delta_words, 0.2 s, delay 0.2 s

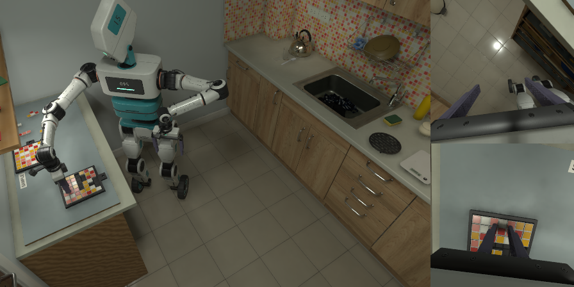R -748 1209 855, 0 100 0, -54 0 84, 32. L -241 1150 1059, 0 100 0, -99 0 15, 128. Base. Camera 1256, 1 72 70, 100 -1 0

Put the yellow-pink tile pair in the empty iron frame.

R left 21 up 18 away 28 cw 7 open 31 L right 0 B500500500
